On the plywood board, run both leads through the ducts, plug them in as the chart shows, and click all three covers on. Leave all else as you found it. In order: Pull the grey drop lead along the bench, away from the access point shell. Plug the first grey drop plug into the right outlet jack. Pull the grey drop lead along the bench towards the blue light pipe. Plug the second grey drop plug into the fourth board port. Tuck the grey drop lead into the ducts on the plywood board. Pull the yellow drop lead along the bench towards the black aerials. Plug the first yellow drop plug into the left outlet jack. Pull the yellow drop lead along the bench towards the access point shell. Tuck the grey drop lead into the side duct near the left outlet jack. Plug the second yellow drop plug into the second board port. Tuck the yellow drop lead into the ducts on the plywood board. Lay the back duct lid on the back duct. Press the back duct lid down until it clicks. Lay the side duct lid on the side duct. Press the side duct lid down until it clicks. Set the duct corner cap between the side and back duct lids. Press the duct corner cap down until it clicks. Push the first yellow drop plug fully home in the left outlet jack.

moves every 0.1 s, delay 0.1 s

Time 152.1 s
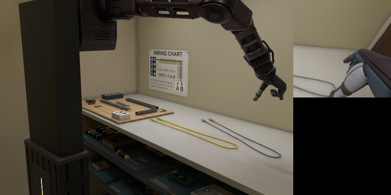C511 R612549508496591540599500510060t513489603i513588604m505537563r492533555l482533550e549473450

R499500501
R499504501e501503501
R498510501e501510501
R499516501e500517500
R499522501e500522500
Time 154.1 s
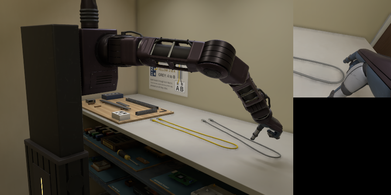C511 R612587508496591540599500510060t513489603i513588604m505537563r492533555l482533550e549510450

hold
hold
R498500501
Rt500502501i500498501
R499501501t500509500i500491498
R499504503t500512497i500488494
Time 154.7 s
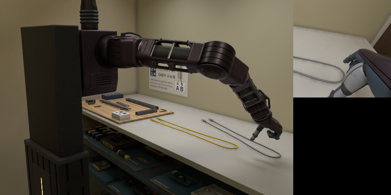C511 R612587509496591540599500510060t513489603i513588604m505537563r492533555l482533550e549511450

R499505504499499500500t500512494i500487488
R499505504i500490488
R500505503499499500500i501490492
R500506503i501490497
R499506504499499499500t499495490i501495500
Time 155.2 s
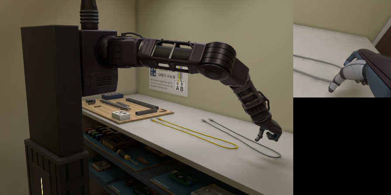C511 R612589510495592540599500511030t517510604i513569593m505537563r492533555l482533550e550512453

R499505504499499499500t499500487i500495500
R499505504499499500500t500509491i500496500
R500505504499499500500t500511495
R499505504t501511498
R499505504499499500500t500504499i500499500
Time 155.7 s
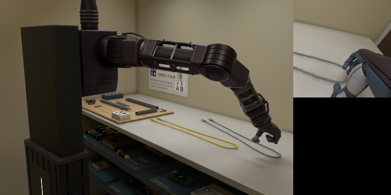C511 R613592511495592538599500513025t513511592i514559592m505537563r492533555l482533550e551513455

R499505503
R500505503499499499500t500501499
R499505504t501503500
R499506504499499500500t501504499i501495498m500500499
R499505504t500499500i500499500
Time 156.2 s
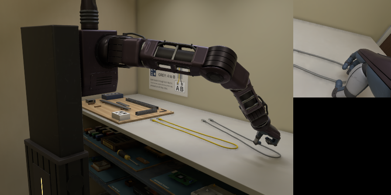C511 R613596513495593536599500515016t514519590i514558592m505537563r492533555l482533550e552515458

R500505503499499500500t500500501i500501500
R499505503t500501500
R499505503499499499500m500500501
R499505503
R499505504499499500500
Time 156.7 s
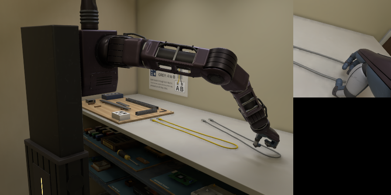C511 R613599515494594535599500517014t514521590i514558591m505537562r492533555l482533550e553516460

R499503503
R499501502
hold
hold
hold
hold
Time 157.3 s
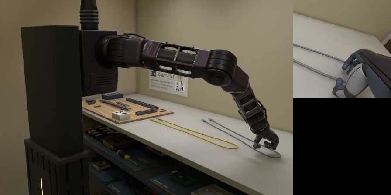C511 R613600516494594534598500518014t514521590i514558591m505537563r492533555l482533550e554517462

hold
R498499500
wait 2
R498505501
R498511501
R499509501
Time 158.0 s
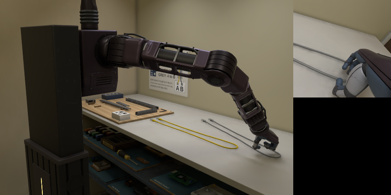C511 R613602516494594534598500518014t514521590i514558591m505537563r492533555l482533550e554518462

R499503501
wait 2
R499500500
R499502500
R499504500
R498504500
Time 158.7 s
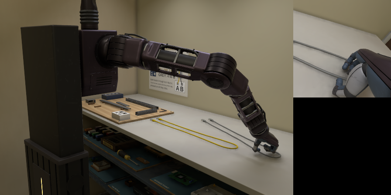C511 R613604516494594534598500518014t514521590i514558591m505537563r492533555l482533550e554520463

R498504501
R499504500
R499504500
R499503501
R498504501
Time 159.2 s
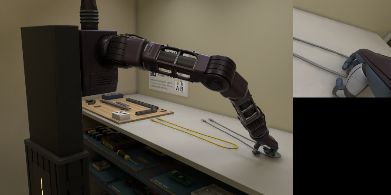C511 R613606516494594534598500518013t514521590i514558591m505537563r492533555l482533550e554522464

R499499501t500499501i500500501
hold
hold
hold
R498500500
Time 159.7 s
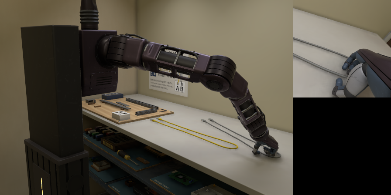C511 R613606516494594534598500518014t514521591i514558592m505537563r492533555l482533550e554522464

hold
Rt500505500i500495500
hold
Ri500495500
R499500501i500495500
Ri501495500
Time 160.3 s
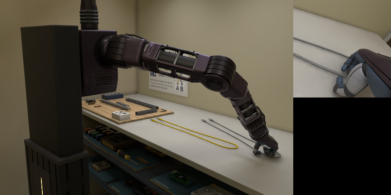C511 R613606516494594534598500518008t514525590i515553592m505537563r492533555l482533550e554522464

Rt500497500i501495500
R499501501i501495500
Ri500495500
R498500500i500495500
Rt500501500i500499499
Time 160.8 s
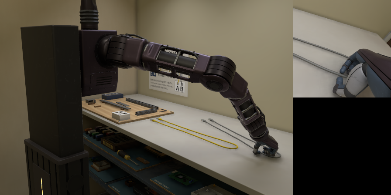C511 R613606516494594534598500518005t515524590i516546592m505537563r492533555l482533550e554522464

R499500500t500504499i500498498m500500498r500501499l500500499
Rt500505499i500497498m500500497r500500497l500500498
Rt500504499l501500498
Rt500503499i500497499m500500497r500500498l501500498
Rt500503499m500500497r500500498l501500498
Rt500504499i500497499r500500498l500500498
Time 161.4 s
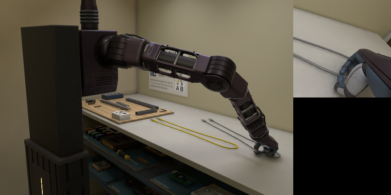C511 R613607516494594534598500518000t515528589i516542590m505537560r492534553l482533548e554522464

Rm500500497r500500498l500500498
Rt500504499r500500498l500500498
Ri501496499m500500497r500501498l500501498
R497489501501500500500t500507498i501494497
R496475503503501500500t501510496i502492495
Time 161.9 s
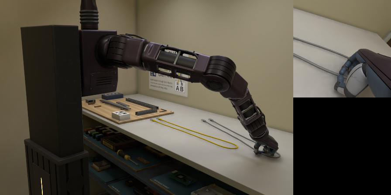C511 R613606516494594534598500518000t515528590i516542591m506537555r492534550l482533545e554522464

R494464507505502501500t501509497i501493496m500501499r500501499l500501499
R492460511506502501500t500506498i500495497m500501499
R489458519506502502500
R486458526507502503500r499501499
R484459531507502503500i501494496
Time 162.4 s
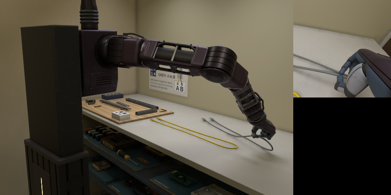C511 R610589521493591542599501514000t515528591i516542592m506538553r492535548l482535543e552514456

R484460532506502503500t501508496
R484460533507503503500t500506497
R483459533507503503500t500508497i500494496e503490503
R483459532507502503500t500509496i500493495e503490506
R484459533507502503500t500508496m500500499r500501499l500500499e503490508
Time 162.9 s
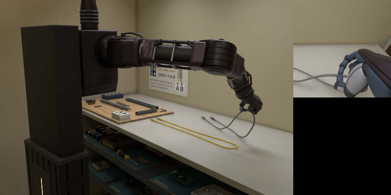C511 R603569536491585552599504510000t516529591i518541591m506538553r491536548l482535543e552509455

R484460533507502504500t501509496e505491511
R484460532506503503500i502492494e505488512
R484460532506503503500e506489515
R484458533507502503500t500507497i501494496e506490516
R483459533507502503500e506488519
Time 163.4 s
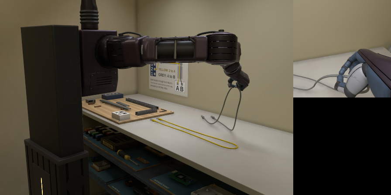C511 R594545555489577563599509506000t515529591i516542592m506538552r491537547l481535542e554503462

R483459533507503503500t500507496i501493495
R483460534507503503500t500506497i499494496
R483462534507503502500t500507497
R481463536507504501500t501508496i501493495
R481463537507505501500t500506497i500494496
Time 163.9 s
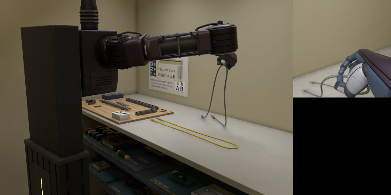C511 R586524573489568573599514502000t515529591i517541592m506538552r491537547l481535542e557496473

R480464537506505501500e501481533
R481464536506505501500t501507496e498478534
R480464536507504501500
R481465536507504501500m500500501
R486474526505503500500t501508496i501492495
